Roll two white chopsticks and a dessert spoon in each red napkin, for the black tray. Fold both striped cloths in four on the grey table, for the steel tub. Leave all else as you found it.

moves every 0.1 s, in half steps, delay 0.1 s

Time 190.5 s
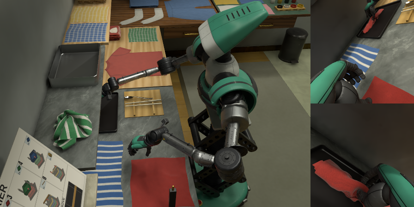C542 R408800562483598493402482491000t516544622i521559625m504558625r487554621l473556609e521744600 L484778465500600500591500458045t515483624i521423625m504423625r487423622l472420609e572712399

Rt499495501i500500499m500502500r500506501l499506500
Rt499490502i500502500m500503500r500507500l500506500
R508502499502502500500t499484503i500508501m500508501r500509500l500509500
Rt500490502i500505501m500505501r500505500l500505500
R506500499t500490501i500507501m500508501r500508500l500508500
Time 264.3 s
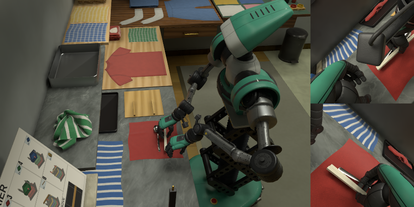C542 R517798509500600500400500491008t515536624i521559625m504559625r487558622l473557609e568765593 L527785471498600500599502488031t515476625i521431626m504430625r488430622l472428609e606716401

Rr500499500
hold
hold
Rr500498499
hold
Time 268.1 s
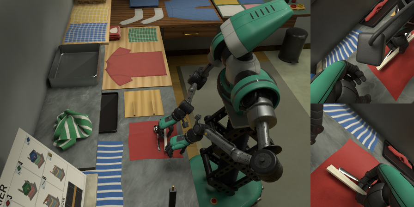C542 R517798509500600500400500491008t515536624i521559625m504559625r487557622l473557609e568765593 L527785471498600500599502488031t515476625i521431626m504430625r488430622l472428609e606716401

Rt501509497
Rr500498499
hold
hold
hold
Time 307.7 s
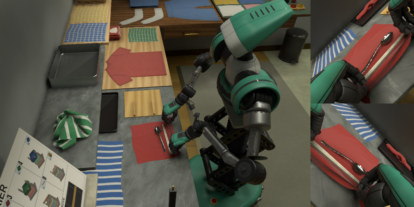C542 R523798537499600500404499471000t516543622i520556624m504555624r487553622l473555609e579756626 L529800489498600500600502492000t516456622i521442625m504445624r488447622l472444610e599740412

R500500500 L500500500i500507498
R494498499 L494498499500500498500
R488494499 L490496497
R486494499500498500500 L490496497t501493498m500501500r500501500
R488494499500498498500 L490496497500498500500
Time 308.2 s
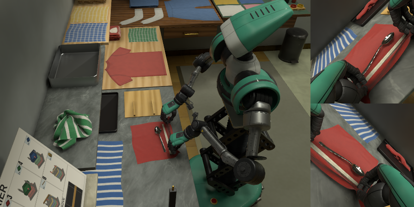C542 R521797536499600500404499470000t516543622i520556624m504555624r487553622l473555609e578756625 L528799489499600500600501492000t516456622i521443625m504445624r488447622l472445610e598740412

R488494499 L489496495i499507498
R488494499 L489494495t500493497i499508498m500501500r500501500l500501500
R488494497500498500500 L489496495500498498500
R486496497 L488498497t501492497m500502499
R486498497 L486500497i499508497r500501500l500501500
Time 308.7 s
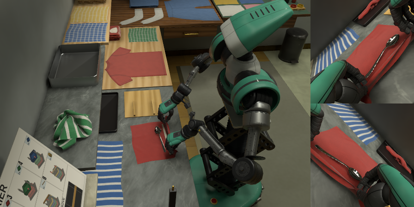C542 R517795536500600500405500469000t516543622i520556625m504555624r487553622l473555609e575756624 L524797488501600500600499493000t516456622i521443626m504446624r488448622l472446610e597740413

R486502499 L486502495
R486504499 L486504495
R484502497500498498500 L486504495
R484502497 L486504497500498500500i500509497
R484502497 L486504495
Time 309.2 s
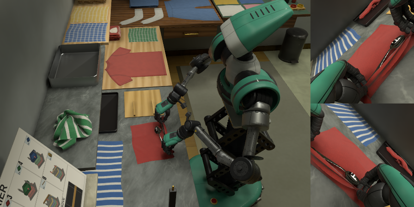C542 R512795535501600500405501468000t516543622i520556625m504555624r487553622l473555609e572756622 L519797487501600500600499494000t516456622i521443625m504446624r488449622l472447610e594741414

R486502499 L486504495
R486502499 L486504497500500498500
R486502497 L486504497
R486502497 L486502495
R486502497500498500500 L486504495
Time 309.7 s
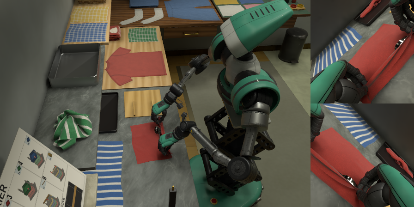C542 R508796534501600500405501468000t516543622i520556625m504555624r487553622l473555609e570756620 L514798486502600500600498494000t516456623i522443626m504447624r488449622l472447610e592742415

R486504497 L486504497500498500500
R486508499502498498500 L486506497
R484508499 L488508495
R484510497 L488510495
R486510497 L486510495498498498500
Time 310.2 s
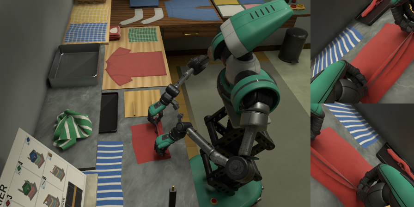C542 R503797533502600501406503467000t516543622i520557625m504555624r487553622l473555609e568756618 L510800485502600500600498495000t516456623i522443626m504447624r488449622l472447610e590743416

R486510497 L486508495
R486508499500498500500 L486508497e477502512
R486508497500498498500 L488510497500498500500
R488508499 L492508497
hold
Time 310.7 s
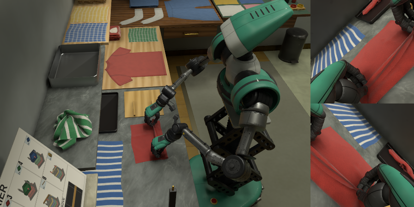C542 R498799532504600501406504466000t516543622i520556625m504555624r487553622l473555609e566756615 L506801484504600500600496497000t516456623i522443626m504447624r488449622l472447610e588743418

hold
L502500500
hold
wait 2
R500506500 L502506502
R498510500 L500508502
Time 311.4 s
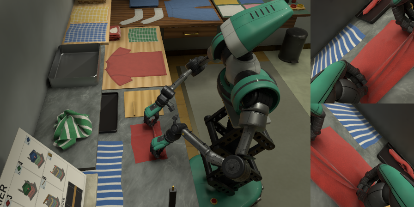C542 R498800532503600501406504466000t516543622i520556625m504555624r487553622l473555609e566756615 L506802484503600500600497497000t516456623i522443626m504447624r488449622l472447610e587743418

R498512498 L500508502
R498512498 L500508502
L500506502
R502504500
hold
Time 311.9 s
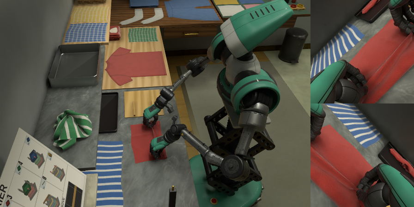C542 R497802532504600501406504466000t516543622i520556625m504555624r487553622l473555609e566756614 L505803485504600500600496497000t516456623i522443625m504447624r488449622l472447610e587744419

hold
R502500500t501507498 L502500500i499508497
R500500500t500503499i500497499m500501500r500502500l499502500 L500500500t500496498i499506498m500499500r500498500l500498500
R498498500t500495501i500501500m500504501r500506500l499506500 L498500500t499505501i499500499m500495501r500493500l501495500
R498498500t499490502i501503501m500505501r500508500l499508500 L498500500t499509502i500499500r500492500l500494500
R498500500t499486502i501508501m500508501r500508500l499510500 L498500500t499515502i500492500m500491501r500492499l500491500
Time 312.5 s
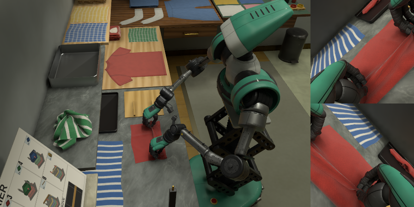C542 R496802532503600501406504466003t515540623i521557625m504558625r487558622l472560609e565756614 L504803485504600500600496497001t515459623i521443625m504443625r488444622l473443610e587744419

R498500500r500507500l500507500 L500500500r500491500l501494499
Rt500494501 Lt500507500l500493500
Ri500501500 L502500500i500498500l500495500
Lm500499500r500499500
hold
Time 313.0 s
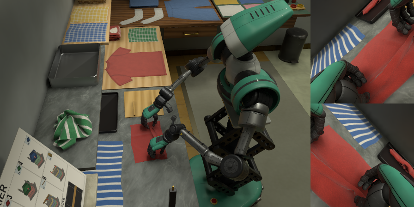C542 R496801532504600501406504466021t515529625i521565626m504564625r487564622l472567609e565756614 L504803485504600500600496497020t515471624i521435625m504436625r488435622l472434609e586744419

hold
R500492500i500501500r500501500l500501500 L500492500t500501500m500499500r500499500
R496482500500500502500t500499500m500501500r500502500l500502500 L496482498i500499500l500499500
R494476499 L492476499500500502500m500499500
R494476501500500502500t500498500i500501500m500502500e479490492 L490478499t500502500i500498500m500498500r500499500l500498500
R494476499e479490492 L492478499500500502500i500499500r500499500
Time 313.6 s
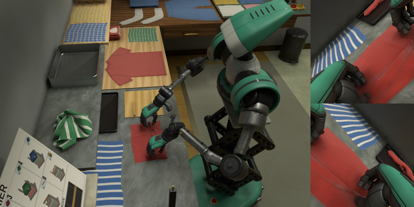C542 R495798532503600501406503466022t515528625i521565626m504565625r487566622l472568609e564755614 L502799485503600500600497497021t515471624i521435625m504435625r488434622l472432609e586743419

R490480499498500502500t500498500i500502500m500502500r500501500l500501500 L490480499t500502500i500498500m500498500r500498500l500498500
R478490498r500502500l500502500 L473490494500500502500
R466502497500502502500i500502500m500502500 L457500492500500504500t500502500i500498500m500498500r500498500l500498500
R459508494498502504500t500498500i500502500r500502500l500502500 L451506490500500504500r500498500
R457510494498502504500l500502500 L449508489500500504500t500503500i500498500m500498500r500498500l500498500
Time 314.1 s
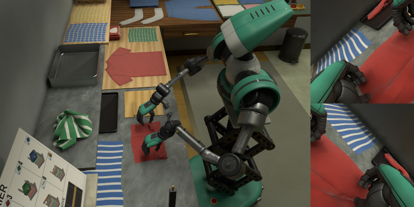C542 R488795531501600500406501466026t515526625i521567626m504568625r487568622l472570609e560754611 L494796483501600500600499497027t515474624i521432625m504432625r488432622l472430609e581743421

R459510494498502504500t501498500i500502500m500502500r500502500l500502500 L449506489500500504500r500498500l500498500
R461508494 L453508488498500504500
R471514495 L465512491
R480522496500500502500 L479520494500500502500
R486526495 L488522495
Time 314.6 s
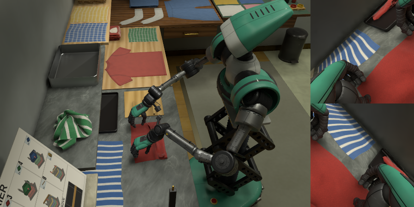C542 R478797529499600499406499467031t515524625i521570626m504570625r487570622l472572609e557753607 L483798481499600500600501496031t515476624i521431625m504431625r487430622l472428609e577744425

R488524497 L489522495
R494514499 L494514499
Le485498511
hold
hold
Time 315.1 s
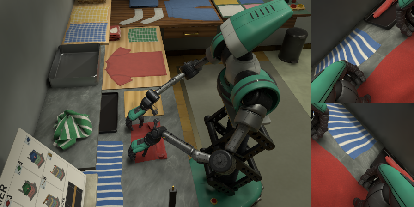C542 R475802528498600500406498467031t515524625i521570626m504570625r487570622l472572609e556754604 L480802480499600500600501496031t515476624i521431625m504431625r487430622l472428609e576745427

hold
hold
R502510500 L502508500
R500516500 L502514500
R502512500 L502512500
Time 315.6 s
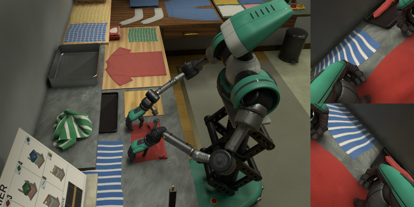C542 R475803528498600499406498467031t515524625i521570626m504570625r487570622l472572609e556754604 L479803480499600500600501497031t515476624i521431625m504431625r487430622l472428609e576745427

hold
hold
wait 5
R502502502
R502506502
R504508500
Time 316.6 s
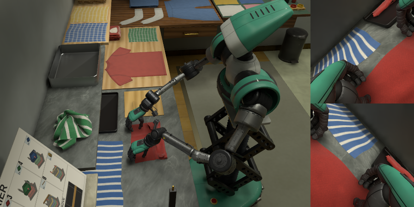C542 R474804528498600499406498467031t515524625i521570626m504570625r487570622l472572609e556754603 L479803480499600500600501497031t515476624i521431625m504431625r487430622l472428609e576745427

R504510500
R504512502
R504514502
hold
R502512502t500499500
hold
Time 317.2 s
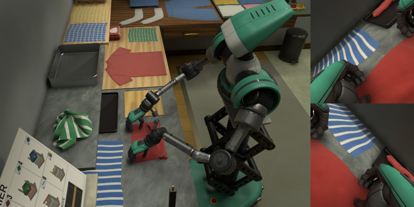C542 R475805528498600499406498467031t515524624i521570626m504570625r487570622l472572609e556755603 L480803480498600500600502497031t515476624i521431625m504431625r487430622l472428609e576745427

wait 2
Rt500502500i499499500m500498500r500498500l500499500
R506512501t501505499i499497499r500494500l500494500
R506512503t501510498i499494499m500497499
R506512503t502515497i500492498m500497499r500495500l500495500
R506510503
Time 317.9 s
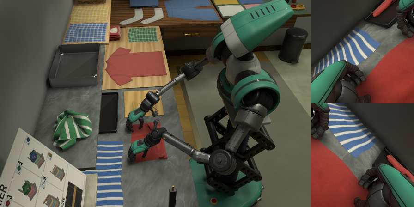C542 R475805528498600499406498467023t515528623i520566625m504568625r487565622l472567609e557755603 L480803480498600500600502497031t515476624i521431625m504431625r487430622l472428609e576745427

R506510503i500496499m500497499r500498500l500498500 L502502500
R508510503t500504499i500497500m500497500r500497500l500497500
R510510503
Rt500502499i500497500r500498500l500497500
R509512505t500503500m500498501r500498500
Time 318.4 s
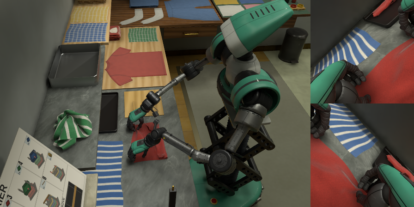C542 R475805528498600499406497467007t516539621i521559623m504563624r487561622l472564609e557755604 L479803480498600500600502497031t515476624i521431625m504431625r487430622l472428609e576745427

R509512505i500498500m500498500r500498500l500498500
R511512505
Rt500502499i500498500m500499500r500498500l500498500
R508514503t500502499i500498500r500498500l500498500
Ri500498500m500499500
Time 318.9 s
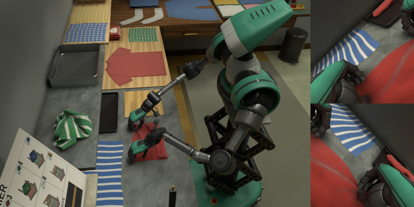C542 R476805529497600499406497467001t516542621i521556623m504560623r487558622l473560609e558755605 L479803480498600500600502497031t515476624i521431625m504431625r487430622l472428609e576745427

hold
Rt500503500i500498500m500499501r500499500l500499500
hold
Rr500499500l500499500 L502506500
R506514503i500497500m500499500r500498500l500498500 L502508500
Rt500501500i500498500 L502510500
Rt500499500i500499500 L502510500
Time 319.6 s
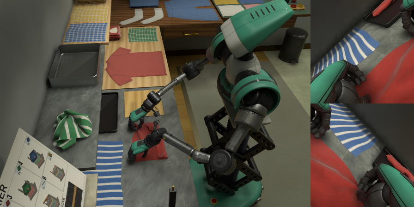C542 R476805529497600499406497467000t516542622i521556624m504559624r487556622l473558609e558755605 L479804480498600500600502496031t515476624i521431625m504431625r487430622l472428609e576745427

Rt499498501m500500501r500499500l500499500 L502512500
Rt499497501i500501501 L502514500
Rt499496501m500501501 Lt501499500i500499500
L504512500t501499501m501499501
Rt500496502r500499500l500499500
Ri500502501 Lt501499501i500499501
Rt500496502 Lt502499500
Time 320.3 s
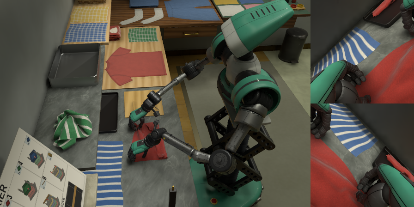C542 R476805529497600499406497467003t515539623i520556624m504558624r487554622l473556609e558755605 L479804480498600500600502496031t514477625i521430625m505431625r487430622l472428609e576745427

Lt502499500m500499500
Rr500499500l500499500 Lt501497500i500502500m499500500r500503500l500503500
L504512500t501497500m499501500r500502500l500502500
L506512499t501496500i500503500m499503500r500503500l500502500
L506512499t501493499i500504499m500502500r500506500l500506500
L506512499t502488497i500507498m500503499r500506500
L506512499t502484496i500509498m501504499r500505500l500506500
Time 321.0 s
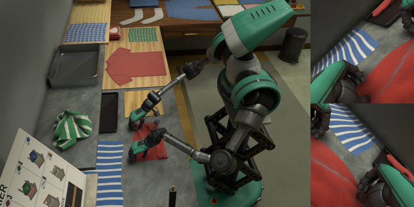C542 R477805529497600499406497467002t515540623i520556625m504559625r487553622l473555609e558755605 L480804480498600500600502496027t514475625i521433626m504433625r487433622l472431609e576745427

L506512499
Rm500500501 L508510499t501492498m500502500r500502500
Lt500496499i500503500m500502500r500502500l500502500
L508510497r500503500
L508512497t500498500i500502500l500502500
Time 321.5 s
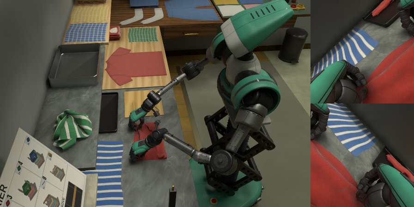C542 R476805529498600499406497467002t515540623i520556625m504558625r487553622l473555609e558755605 L481805480498600500600502496003t516458621i521443624m504438624r488439622l472437609e577745427

L508512499t500497500i500502500m500502501r500502500l500502500
Ri501501500 L508512499r500502500l501502500
L508512499t500497499i500503499m500502500r500502500l501502500
Lt500497499m500502500r500503500l500503500
Lt500499500i500502500m500501500
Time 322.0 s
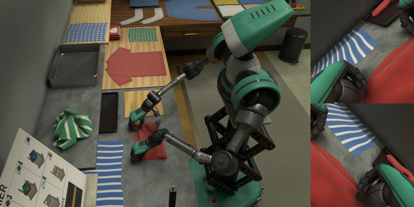C542 R476805529497600499406497467003t516539623i521556625m504558625r487553622l473555609e558755605 L481805480497600500600503496000t516457621i521443624m504441624r488442622l473440609e577746426

Ri500500501 Lt500500501
Lt500501501i500501500m500499501
Rt500498500m500499500 Li500502500m500500501r500501500l500501500
Rt500503499i500497499m500498499r500499500l500499500 Lt500495498i499504499m500502500
Rt501508497i499495498m500497499 Lt501494498r500501500
Rt501511497i499494498m500497499 Li500505499r500501500l501501500
Lt501493498i500505499m500501500
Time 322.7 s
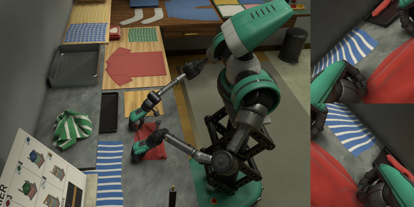C542 R476805529497600499406497467000t516541623i521554624m504556624r487552622l473554609e558755605 L481805480497600500600503496000t516458622i521445624m504443624r488446622l472443609e577746426

Lr500501500l500501500
Rm500497499r500499500 Lm500501500r500501500l500501500
Rt501510496i500494498l500499500 Li500506498m500501500l500502500
Lt501493497r500501500
R504514504 Lm500501500r500501500
R506506503 L506504499i499506498
R506496503 L508494499
R506486501 L506486499
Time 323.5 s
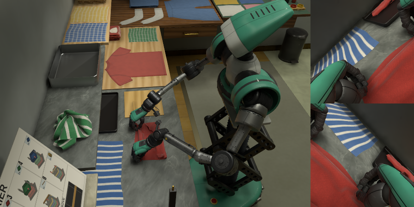C542 R477805529498600499406498467000t516541623i521555625m504555624r487551622l473553609e558755605 L482804480498600500600502497000t515456622i521445625m504445624r488448622l473446609e578745426

R506478499 L506478501
R506476501 L508476499
R506476501502500498500 L506478499
R504486502
hold
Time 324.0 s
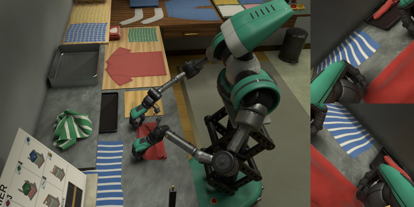C542 R478799529499600500406499467000t516541623i521555625m504555624r487551622l473553609e557754606 L482799480498600500600502497000t515456622i521445625m504445624r488448622l473446609e577744424

R502502500 L504502500
hold
R504500500 L504500502
R510494501 L510494503
R514486503498500502500 L516486503
R518482504 L518482502
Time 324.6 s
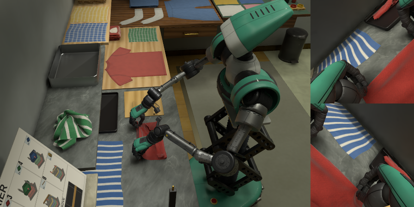C542 R478798529499600500406499467000t516541623i521555625m504555624r487551622l473553609e557754606 L483798480498600500600502497000t515456622i521445625m504445624r488448622l473446609e578744424

R520482504 L518482502
R518484504 L518484502
R516484503 L518484504
R518482502 L520484504
R518484504 L520484502
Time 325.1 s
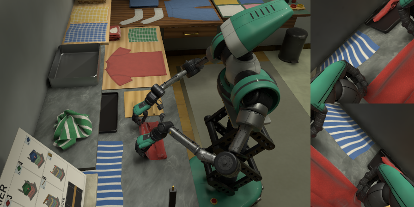C542 R482793530498600499406498467000t516541623i521555625m504555624r487551622l473553609e558754609 L487793481498600500600502497000t515456622i521445625m504445624r488448622l473446609e580742422

R522488504 L522488504
R526492504 L526492504
R529494505 L528494503
R529496505 L529496505
R529496505 L529496505
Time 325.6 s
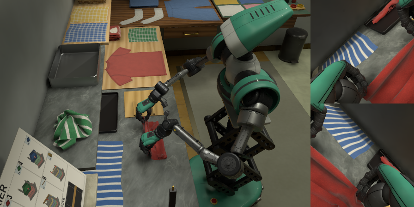C542 R488790531498600499406498467000t516541623i521555625m504555624r487551622l473553609e561754612 L493790482498600500600502497000t515456622i521445625m504445624r488448622l473446609e582741419

R527494506 L528496503
R527494506 L526496504
R528496503 L529496505
R528496503 L529496505
R529496505 L528496503
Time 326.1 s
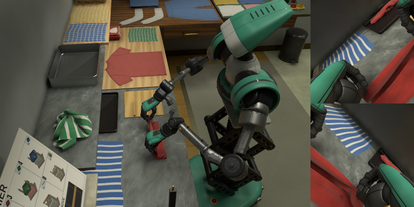C542 R494788532498600499405498467000t516541623i521555625m504555624r487551622l473553609e563755615 L500788483498600500600502497000t515456622i521445625m504445624r488448622l473446609e585741417

R529500505e501498506 L529500505
R529506505e501498506 L529506505e496500500
R527508506 L528510503
R527508506 L526508504
R528508503 L529508505
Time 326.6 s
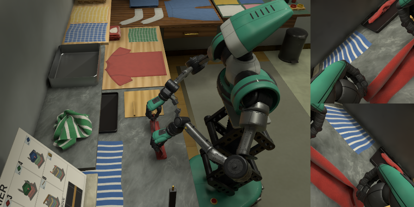C542 R501788534498600499406498467000t516541623i521555625m504555624r487551622l473553609e566755619 L506789484498600500600502497000t515456622i521445625m504445624r488448622l473446609e588740415

R529508505 L529508505
R529508505 L528508503
R528508503 L528508503
R528508503 L529508505
R529510505 L529510505
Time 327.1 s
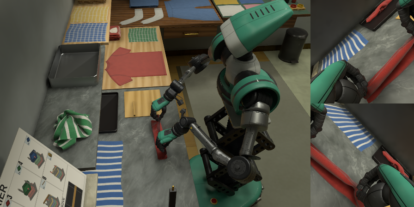C542 R508790535498600499405498467000t516541623i521555625m504555624r487551622l473553609e570755621 L513790485498600500600502497000t515456622i521445625m504445624r488448622l473446609e592740414

R525512506 L524514504
R522516504 L522518504
R520520504 L522518504
R520520504 L520518504
R520520504 L520520504
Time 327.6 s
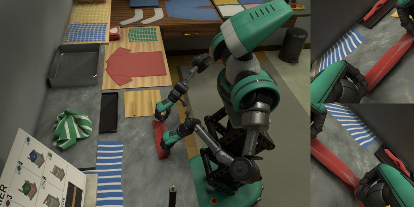C542 R514793536498600499405498467000t516541623i521555625m504555624r487551622l473553609e574756624 L519794487498600500600502496000t515456622i521445625m504445624r488448622l473446609e595740413

R520520504 L522520504
R522520504 L522518504
R520518504500500502500 L520516504500498500500
R514510503 L512510503
L506506501
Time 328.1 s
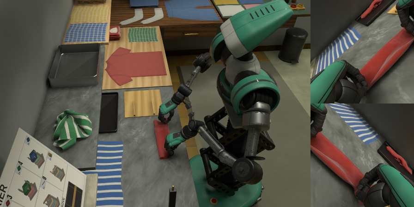C542 R519798537498600499405498467000t516541623i521555625m504555624r487551622l473553609e578756626 L524798488498600500600502497000t515456622i521445625m504445624r488448622l473446609e597741413

R502502500
hold
hold
hold
R506506501 L506504501
R508510501 L508508501
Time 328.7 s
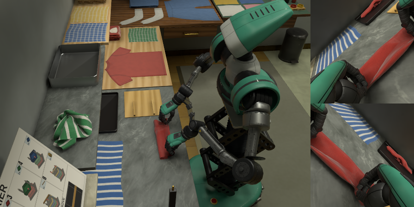C542 R519798537498600499405498467000t516541623i521555625m504555624r487551622l473553609e579756626 L524799488498600500600502497000t515456622i521445625m504445624r488448622l473446609e598742414

R510514501 L510510501
R510514501 L508510501
R510514503 L508510501
R510512503 L510510501
R510512503 L510510501
